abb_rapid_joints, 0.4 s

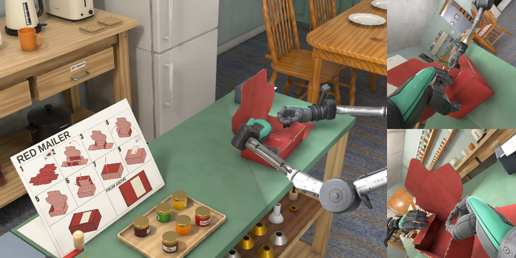R joints 37 35 -35 73 138 -37 -10, 610 -105 889, -1 100 -7, 100 1 2, 0, tips 18 39 120, 18 53 120, 6 44 70, -10 40 62, -21 39 56. L joints 53 20 -24 65 93 -77 -85, 610 78 896, 24 -47 -85, 8 88 -46, 47, tips 16 -16 125, 21 -78 125, 4 -78 125, -12 -78 121, -28 -80 109. Torso joints 233. Base. Camera 7 1441 1805, 47 -73 -50, -84 -55 1
T_ROB_R: MoveAbsJ [37.1,34.9,-35.4,72.6,137.8,-37.2,-10.0], vmax, fine, tool0;
T_ROB_R: g_MoveTo 0.0;
T_ROB_R: Set_thumb [18.1,39.4,120.0];
T_ROB_R: Set_index [17.6,52.5,120.0];
T_ROB_R: Set_middle [6.1,44.0,70.4];
T_ROB_R: Set_ring [-9.7,40.0,62.2];
T_ROB_R: Set_little [-20.8,39.2,56.4];
T_ROB_L: MoveAbsJ [52.7,20.3,-23.8,65.1,93.1,-76.8,-85.4], vmax, fine, tool0;
T_ROB_L: g_MoveTo 46.5;
T_ROB_L: Set_thumb [15.6,-16.4,124.8];
T_ROB_L: Set_index [20.8,-77.8,125.2];
T_ROB_L: Set_middle [4.4,-78.1,124.8];
T_ROB_L: Set_ring [-12.0,-77.6,121.4];
T_ROB_L: Set_little [-27.6,-80.1,109.2];
Set_torso [232.8];
Set_base [0.0,0.0,0.0];

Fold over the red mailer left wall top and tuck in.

T_ROB_R: MoveAbsJ [36.9,33.9,-35.3,71.8,137.7,-37.3,-10.7], vmax, fine, tool0;
T_ROB_R: g_MoveTo 15.1;
T_ROB_R: Set_thumb [15.6,25.2,123.9];
T_ROB_R: Set_index [15.9,68.6,124.8];
T_ROB_R: Set_middle [6.1,44.0,66.4];
T_ROB_R: Set_ring [-9.7,39.9,59.2];
T_ROB_R: Set_little [-20.6,39.7,53.5];
T_ROB_L: MoveAbsJ [52.9,20.1,-23.8,64.6,93.0,-76.8,-85.6], vmax, fine, tool0;
T_ROB_L: g_MoveTo 45.1;
T_ROB_L: Set_thumb [16.2,-17.8,124.8];
T_ROB_L: Set_index [20.8,-77.4,125.2];
T_ROB_L: Set_ring [-12.0,-77.8,121.4];
T_ROB_L: Set_little [-27.5,-80.3,109.2];
Set_base [0.0,-0.1,0.0];
